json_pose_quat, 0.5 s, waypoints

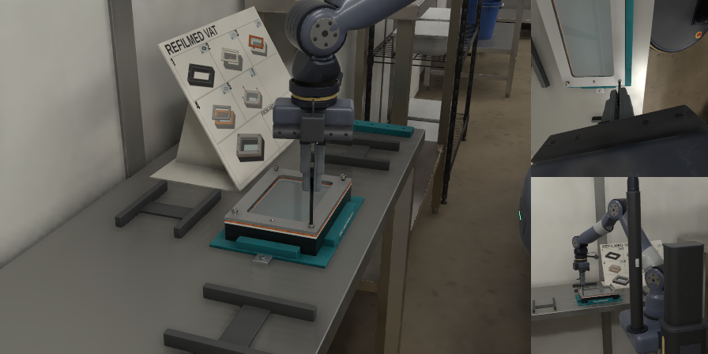R 474 296 982, 0 1 -100, -97 -26 0, 5. Base. Camera 220 1150 1382, 33 -85 -40, -94 -35 -1
{"arm": {"position": [0.474, 0.296, 0.982], "rotation": [0.004, -0.793, 0.609, 0.002], "gripper": 0.005}, "base": [0.000, 0.000, 0.000]}

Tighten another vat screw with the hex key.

{"arm": {"position": [0.501, 0.256, 1.008], "rotation": [0.003, -0.972, 0.234, -0.001], "gripper": 0.000}}
